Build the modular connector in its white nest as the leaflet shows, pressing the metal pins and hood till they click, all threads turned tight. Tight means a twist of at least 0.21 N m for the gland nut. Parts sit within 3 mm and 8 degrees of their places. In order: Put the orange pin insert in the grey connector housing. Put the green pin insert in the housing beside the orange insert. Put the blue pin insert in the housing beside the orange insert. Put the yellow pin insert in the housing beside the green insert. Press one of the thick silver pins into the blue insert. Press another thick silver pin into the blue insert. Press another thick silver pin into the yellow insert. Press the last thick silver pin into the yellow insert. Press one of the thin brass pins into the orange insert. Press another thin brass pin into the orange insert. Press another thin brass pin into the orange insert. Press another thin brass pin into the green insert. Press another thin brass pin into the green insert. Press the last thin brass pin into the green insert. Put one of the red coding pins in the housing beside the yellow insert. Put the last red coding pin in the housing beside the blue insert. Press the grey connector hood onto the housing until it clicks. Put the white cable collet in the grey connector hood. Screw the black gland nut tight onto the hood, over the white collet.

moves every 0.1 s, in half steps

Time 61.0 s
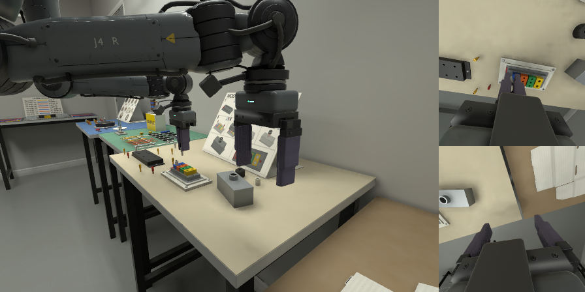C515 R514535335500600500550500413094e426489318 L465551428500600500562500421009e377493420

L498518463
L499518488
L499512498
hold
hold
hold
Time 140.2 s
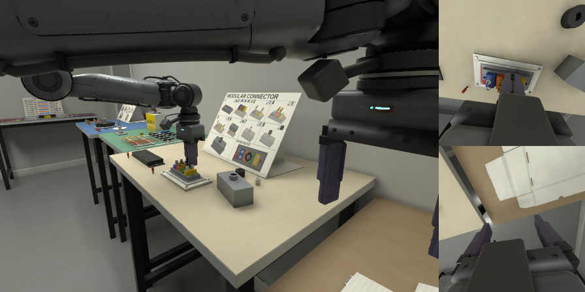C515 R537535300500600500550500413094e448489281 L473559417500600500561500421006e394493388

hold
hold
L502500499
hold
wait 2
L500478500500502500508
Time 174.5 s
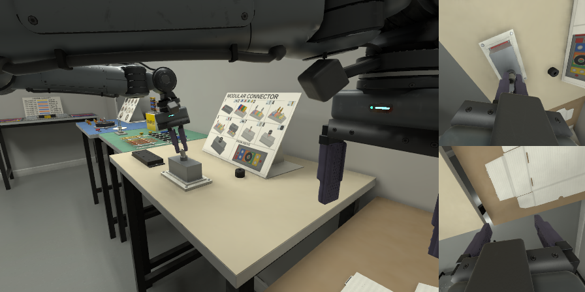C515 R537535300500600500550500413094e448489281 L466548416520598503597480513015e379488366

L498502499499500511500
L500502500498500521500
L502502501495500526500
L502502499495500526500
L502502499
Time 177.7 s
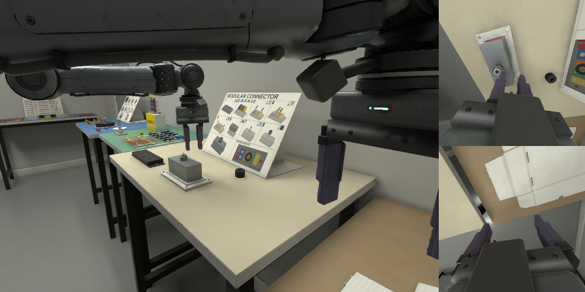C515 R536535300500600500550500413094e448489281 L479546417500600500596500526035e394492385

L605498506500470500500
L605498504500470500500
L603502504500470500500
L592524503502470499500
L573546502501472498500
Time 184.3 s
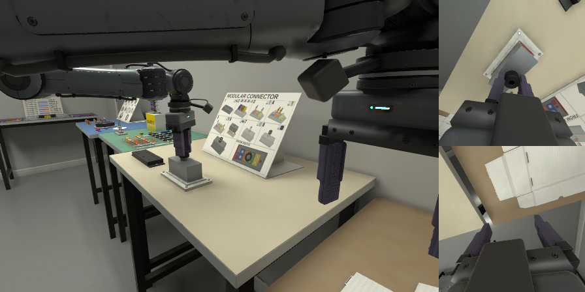C515 R537535300500600500550500413094e448489281 L467550416501600501537499593031e383492385

L499502498
L499502498
hold
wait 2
L500504500
L500508500
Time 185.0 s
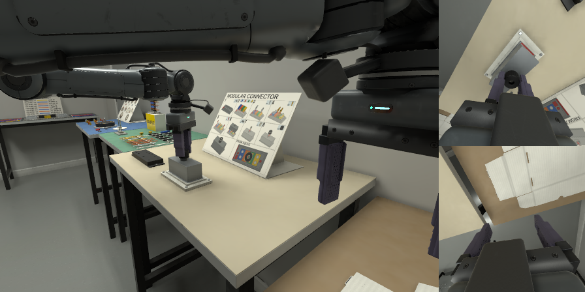C515 R537535300500600500550500413094e448489281 L467550416500600500537500593031e384492384

hold
L500502500
hold
hold
L500502500500526500500
L500502500500556500500
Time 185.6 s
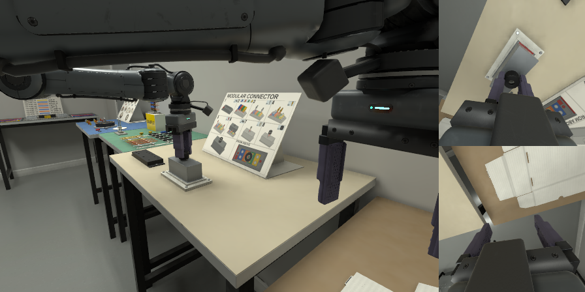C515 R537535300500600500550500413094e448489281 L467551416500600500550500587031e384492384

L500502500500578500500
L500502500500594500500
L500502500500602500500
L500502500500604500500
L500502500502604499500
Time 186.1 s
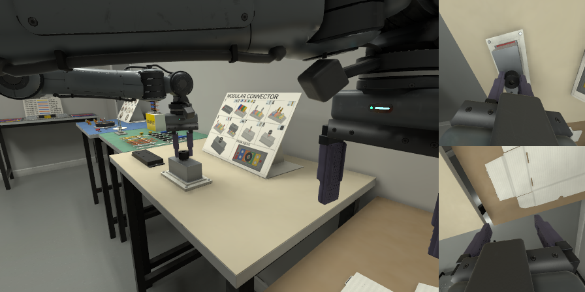C515 R537535300500600500550500413094e448489281 L467551416501600500599499514031e384492380

L500502500502602499500
L499502498500602500500
L499502498500604500500
L498502499502604499500
L498502501502602499500
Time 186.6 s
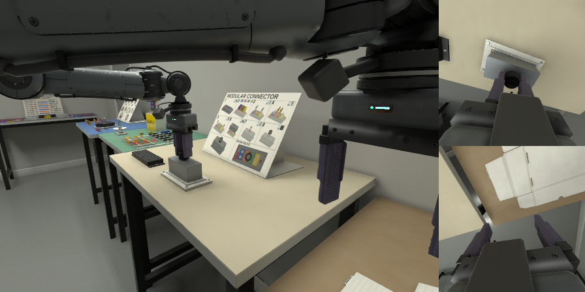C515 R537535300500600500550500413094e448489281 L468551416501600500566499425031e386492378

L498502501501600502500
L498502501501602502500
L498502501502602499500e519502501
L498502501502602499500
L498502501502600499500
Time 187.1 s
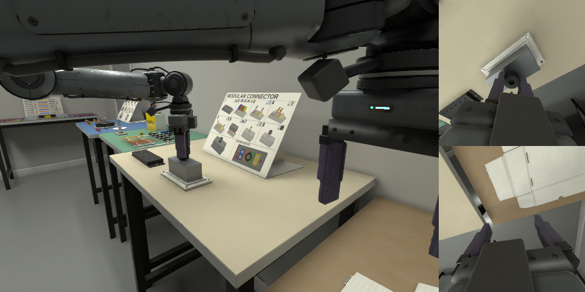C515 R537535300500600500550500413094e448489281 L468551415501600500475500403031e391492377

L498502501502602499500
L498502501502602499500
L499502502502602499500
L501502502502600499500e510500507
L501502502502600499500e498500509
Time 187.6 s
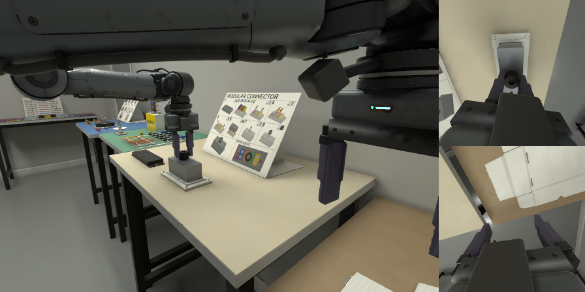C515 R537535300500600500550500413094e448489281 L467551415500600500406500467031e397492377

L499502502502602499500e492500508
L499502502501602498500e490500509
L501502502501602498500e490500509
L500502500501602498500e490502509
L500502500501600498500e491502507
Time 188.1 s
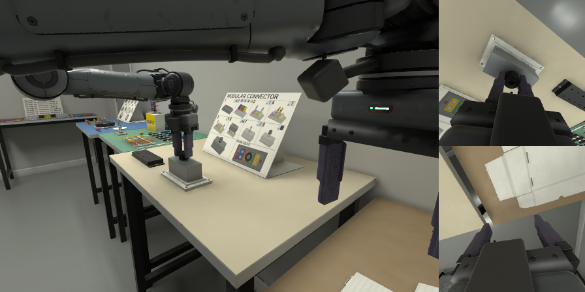C515 R537535300500600500550500413094e448489281 L467551415500600500420500560031e397492377

L500502500500600500500e493500506
L500502500500602500500e493500504
L500502500499600498500
L500502500500584500500e503502503
L500502500500564500510
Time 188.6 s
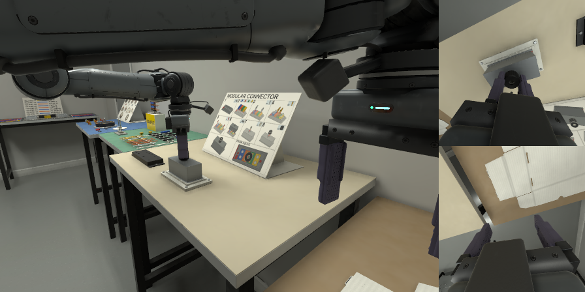C515 R537535300500600500550500413094e448489281 L467551416500600500495500600031e397492377

L500502500500536500500
hold
hold
hold
hold
hold
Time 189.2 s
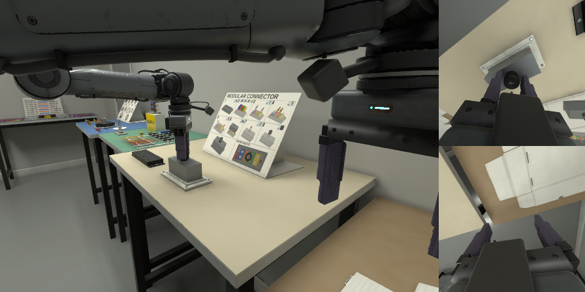C515 R537535300500600500550500413094e448489281 L467552416500600500506500600041e398492378

hold
L500500500500484500500
L501500502500468500500
L500500500500452500500
L500500500499438498500
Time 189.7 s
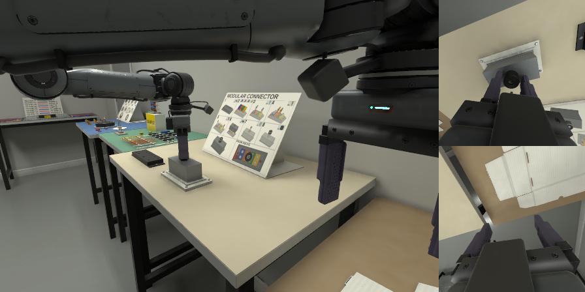C515 R537535300500600500550500413094e448489281 L467552416500600500477500597041e396492378

L500500500499418498500
L500500500500402500500
L500500500500396500500
L500500500500394500500
L500500500500394500500
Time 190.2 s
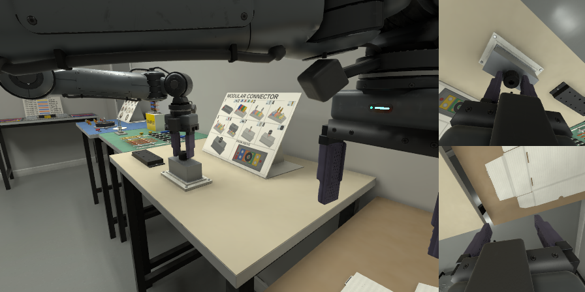C515 R537535300500600500550500413094e448489281 L467552416500600500407500538041e390492378

L500500500500394500500
L500500500500394500500
L500500500499394498500
L500500500499394498500
L500500500500394500500
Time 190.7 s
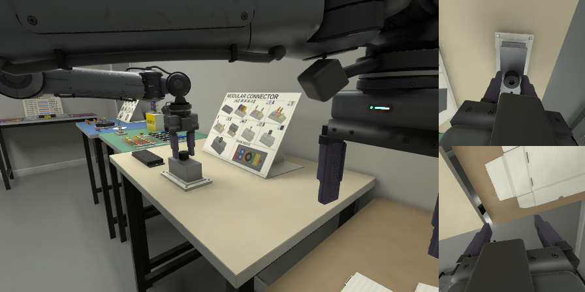C515 R537535300500600500550500413094e448489281 L467552416501600500420501440041e386491378

L500500500500394500500
L500500500500394500500
L500500500500394500500
L500500500500394500500
L500500500500394500500
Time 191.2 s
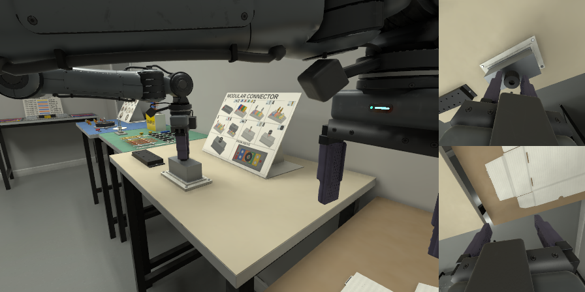C515 R537535300500600500550500413094e448489281 L467552416501600501510501400041e384491381

L500500500498394501500
L500500500498394499500
L502500499499394498500
L500500500500394500500
L501500502500394500500
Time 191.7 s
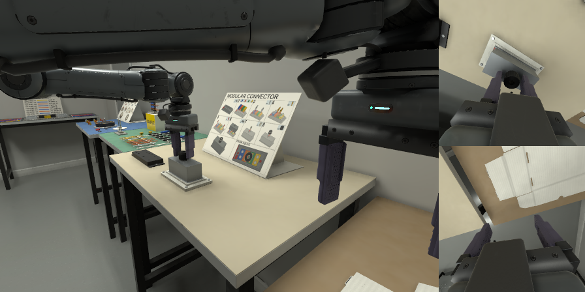C515 R537535300500600500550500413094e448489281 L467552416501600500590499457041e385492384

L500500500500394500500e517504522
L500500500500394500500
L500500500498394501500
L500500500498394501500
L500500500500394500500
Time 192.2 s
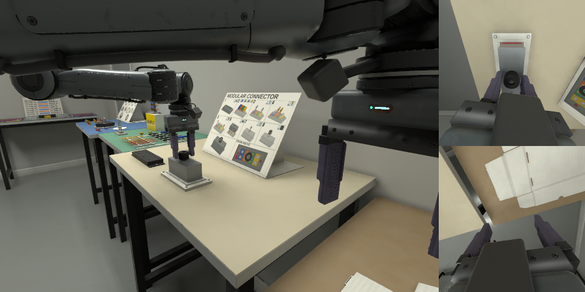C515 R537535300500600500550500413094e448489281 L467552416501600500584499555041e390492389

L500500500500394500500e510500512
L500500500500392500500e503500503
L500500500498392501500e500500500
L501500502499394498500e498502501
L500500500499394498500e500500500
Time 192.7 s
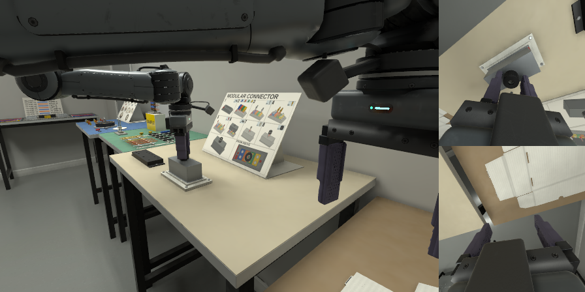C515 R537535300500600500550500413094e448489281 L467552416501600501497500600041e391492390

L499500498500394500500e498500501
L500500500500396500500
L498500501500410500500e503500503
L500500500500432500500
L500500500500462500500
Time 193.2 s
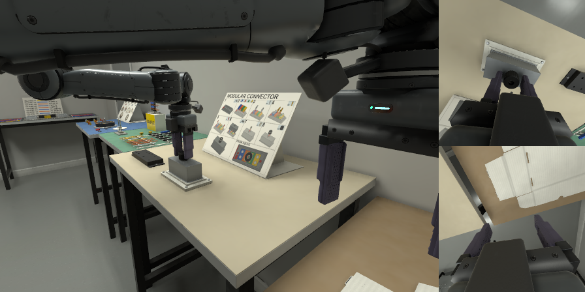C515 R537535300500600500550500413094e448489281 L467552416500600501425500567041e392492391

hold
L500500500
L498500501500500500460
L500500500500500500460
L500500500500500500460
hold
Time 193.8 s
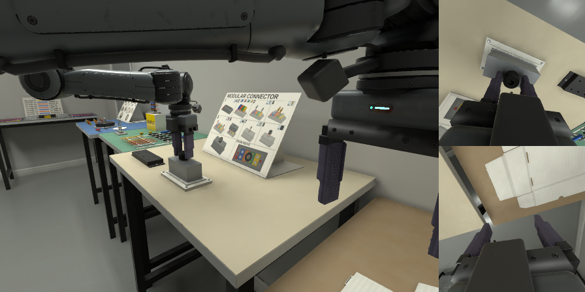C515 R537535300500600500550500413094e448489281 L467552416501600501424500565041e392492391

L500500500
L500500500500502500490
L500500500500500500490
L500500500500500500490
hold
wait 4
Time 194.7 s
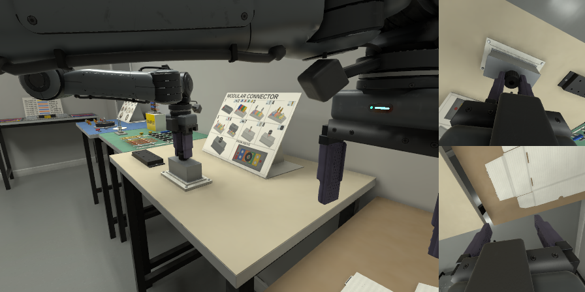C515 R537535300500600500550500413094e448489281 L467552416501600501424500565032e392492392

L500500500500526500500
L500500500500556500500
L500500500500580500500
L500500500500594500500
L500500500500600500500
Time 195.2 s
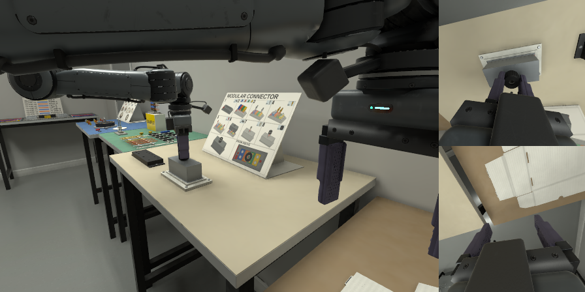C515 R537535300500600500550500413094e448489281 L467552416501600500480500598032e389492388

L500500500501602502500
L500500500502604501500
L500500500502602499500
L500500500502602499500
L500500500502604501500
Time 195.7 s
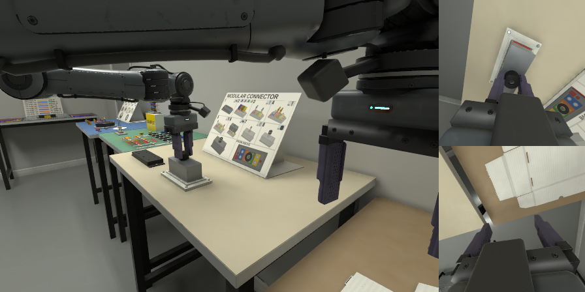C515 R537535300500600500550500413094e448489281 L467552416501600500572499570032e385492384

L501500502502602501500
L501500502502602499500
L500500500502602499500
L500500500502602499500
L501500502500602500500
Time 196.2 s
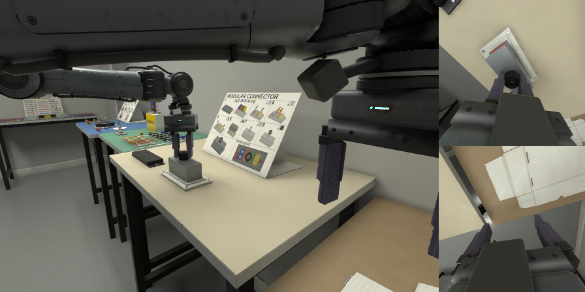C515 R537535300500600500550500413094e448489281 L467552416500600500598500479032e384491381

L501500502502602499500
L500500500502602499500
L500500500502602499500
L500500500502602499500
L500500500502602499500
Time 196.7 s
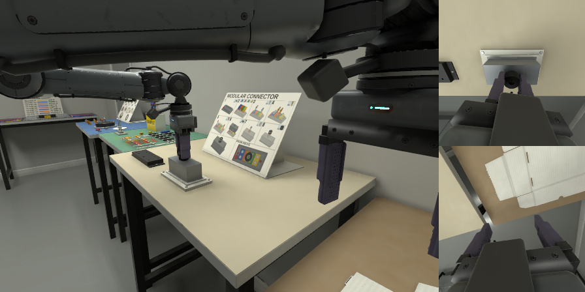C515 R537535300500600500550500413094e448489281 L467552416501600500536500407032e385491379

L501500502500602500500
L501500502500602500500
L500500500502604499500
L500500500502604499500
L500500500502602499500e524504504
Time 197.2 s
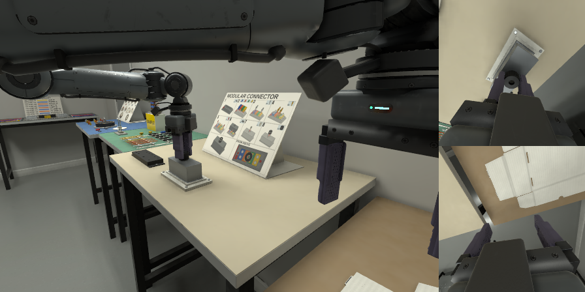C515 R537535300500600500550500413094e448489281 L467552416500600500442500419032e389492378

L500500500502602499500
L500500500502602499500
L500500500502602499500
L500500500502602499500
L500500500502602499500e505500505
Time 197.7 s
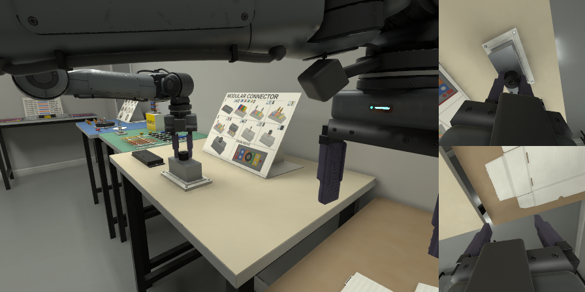C515 R537535300500600500550500413094e448489281 L467552416500600500400500504032e396492378

L501500502500602500500e495500504
L500500500502602499500e493500504
L500500500502604499500e495502504
L500500500500604500500e496500501
L500500500500602500500e495500504
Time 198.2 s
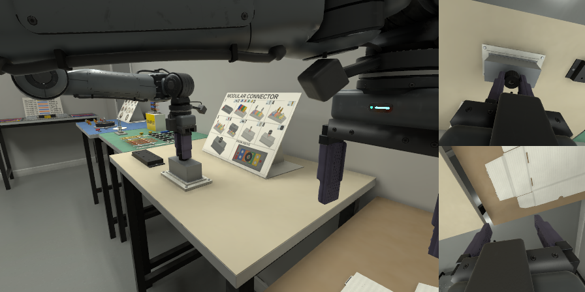C515 R537535300500600500550500413094e448489281 L467552416500600500448500585032e396492378

L500500500500600500500e499500502
L500500500500586500500
L500500500499566498510e502502501
L500500500499536498500
L500500500500512500500
